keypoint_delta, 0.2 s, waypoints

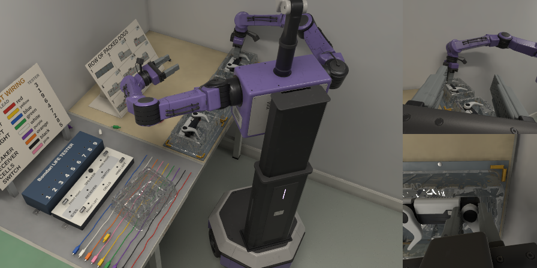R 210 1337 1814, -5 100 3, 27 -1 96, 27. L -113 1143 1478, 81 -18 56, 57 1 -82, 68. Base. Camera 1411, 1 74 68, 100 -2 0

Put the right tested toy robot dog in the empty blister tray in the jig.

R500499500496501486504500515 L500500500 B500500500
